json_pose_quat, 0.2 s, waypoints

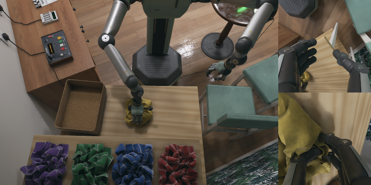R 797 -172 778, 60 0 -80, 80 0 60, 0, tips 0 -11 146, 23 -5 144, 0 7 149, -23 -5 145. L 516 307 901, -5 -25 -97, 64 73 -23, 36, tips 0 28 145, 23 -26 146, 0 -26 147, -23 -26 146. Base. Camera 1087 -124 2008, -38 -3 -93, -2 100 -3
{"right": {"position": [0.797, -0.172, 0.778], "rotation": [0.224, 0.672, 0.670, 0.221], "gripper": 0.000, "thumb": [0.000, -0.011, 0.146], "index": [0.023, -0.005, 0.144], "middle": [0.000, 0.007, 0.149], "ring": [-0.023, -0.005, 0.145]}, "left": {"position": [0.516, 0.307, 0.901], "rotation": [0.019, 0.341, 0.931, -0.129], "gripper": 0.036, "thumb": [0.000, 0.028, 0.145], "index": [0.023, -0.026, 0.146], "middle": [0.000, -0.026, 0.147], "ring": [-0.023, -0.026, 0.146]}, "base": [0.000, 0.000, 0.000]}

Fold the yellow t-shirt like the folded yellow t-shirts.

{"right": {"position": [0.784, -0.163, 0.777], "rotation": [0.223, 0.672, 0.671, 0.221], "thumb": [0.000, 0.002, 0.139], "index": [0.023, -0.006, 0.144], "middle": [0.000, -0.005, 0.144], "ring": [-0.023, -0.005, 0.144]}, "left": {"thumb": [0.000, 0.029, 0.145], "middle": [0.000, -0.026, 0.146], "ring": [-0.023, -0.025, 0.147]}, "base": [0.011, -0.008, 0.000]}
